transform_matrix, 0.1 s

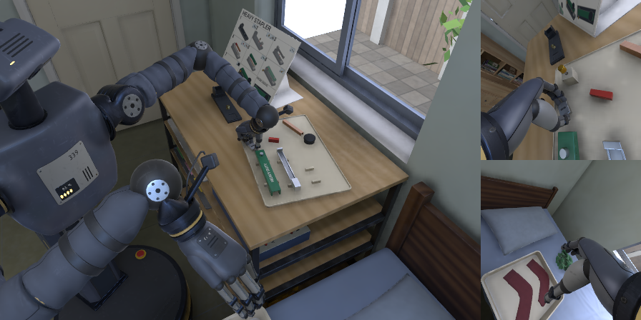R 610 -37 310, 0 0 -100, 100 0 0, 96, tips 15 -12 123, 21 106 124, 4 106 125, -13 107 122, -28 104 102. L 285 564 22, 0 1 -100, 92 -40 0, 25, tips 15 -25 124, 24 -65 125, 6 -65 125, -10 -40 60, -21 -40 55. Base. Camera 806 -273 880, -41 60 -69, 84 54 -3
right matrix: 0.001 1.000 -0.001 0.610 1.000 -0.001 -0.001 -0.037 -0.001 -0.001 -1.000 0.310; gripper: 0.096; thumb: 0.015 -0.012 0.123; index: 0.021 0.106 0.124; middle: 0.004 0.106 0.125; ring: -0.013 0.107 0.122; little: -0.028 0.104 0.102
left matrix: 0.403 0.915 0.003 0.285 0.915 -0.403 0.005 0.564 0.006 0.000 -1.000 0.022; gripper: 0.025; thumb: 0.015 -0.025 0.124; index: 0.024 -0.065 0.125; middle: 0.006 -0.065 0.125; ring: -0.010 -0.040 0.060; little: -0.021 -0.040 0.055
base: 0.000 0.000 0.000

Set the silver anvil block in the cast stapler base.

right matrix: 0.001 1.000 -0.001 0.610 1.000 -0.001 0.000 -0.038 0.000 -0.001 -1.000 0.310
left matrix: 0.403 0.915 0.003 0.284 0.915 -0.403 0.005 0.563 0.006 0.000 -1.000 0.027; gripper: 0.010; thumb: 0.016 -0.040 0.120; index: 0.023 -0.057 0.123; middle: 0.005 -0.058 0.122; ring: -0.010 -0.041 0.058; little: -0.021 -0.040 0.054
